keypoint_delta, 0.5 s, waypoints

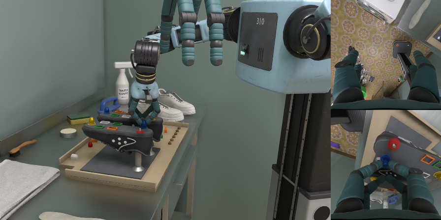R -60 330 1020, -5 97 25, -98 0 -21, 9, tips 18 -13 130, 19 12 130, -19 6 129, -19 -7 129. L 33 52 485, 0 100 0, -23 0 97, 112, tips 19 66 131, 19 -66 131, -19 -66 131, -19 66 131. Base. Camera 1413, 1 28 96, 100 -3 0

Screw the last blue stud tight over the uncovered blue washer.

R484501506549501449585501495t500505499i500494498m500498499r500503499 L500500500 B500500500
